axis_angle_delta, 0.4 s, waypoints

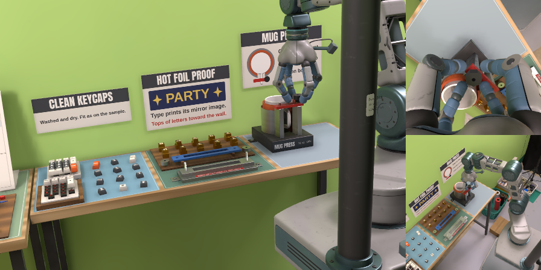R 533 -122 1002, 0 0 -100, 8 100 0, 40, tips 0 -30 157, 30 0 157, 0 29 157, -29 0 157. Camera -628 640 1351, 88 -35 -31, -39 -92 -7

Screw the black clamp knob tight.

position: 0.0 0.0 0.0; rotation: 0.00 0.00 1.00 44.0; gripper: 4.0; thumb: 0.0 0.1 0.0; index: 0.0 0.0 0.0; middle: 0.0 0.0 0.0; ring: 0.0 0.0 0.0
